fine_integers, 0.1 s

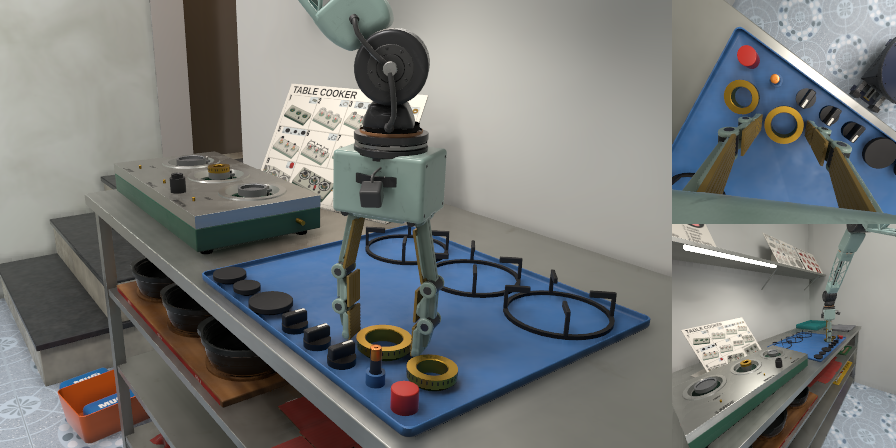R 679 -611 37, 0 0 -100, -45 89 1, 86. Base. Camera 191 -1209 427, 54 79 -30, 83 -56 0
67877,-61086,3673,7316,-30519,-81,8627,0,0,0

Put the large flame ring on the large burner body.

67855,-61109,3772,7329,-30576,21,6320,-14,3,2
